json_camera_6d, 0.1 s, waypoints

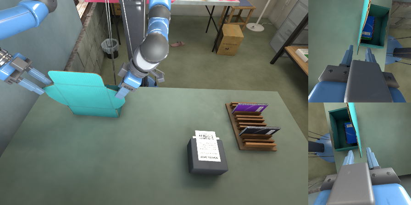R -418 -62 574, 54 55 63, -7 78 -62, 41. L -123 -44 563, -56 47 68, 9 -78 61, 40. Base. Camera 1455, 1 -60 -80
{"right": {"position": [-0.418, -0.062, 0.574], "rotation": [0.835, -0.292, -0.466, -0.071, 0.783, -0.618], "gripper": 0.041}, "left": {"position": [-0.123, -0.044, 0.563], "rotation": [-0.824, -0.404, -0.399, 0.087, -0.785, 0.614], "gripper": 0.040}, "base": [0.000, 0.000, 0.000]}

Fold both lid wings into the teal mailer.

{"right": {"position": [-0.401, -0.046, 0.593], "rotation": [0.836, -0.284, -0.469, -0.081, 0.782, -0.618], "gripper": 0.041}, "left": {"position": [-0.141, -0.030, 0.585], "rotation": [-0.825, -0.404, -0.396, 0.088, -0.783, 0.615], "gripper": 0.040}, "base": [-0.001, -0.001, 0.001]}
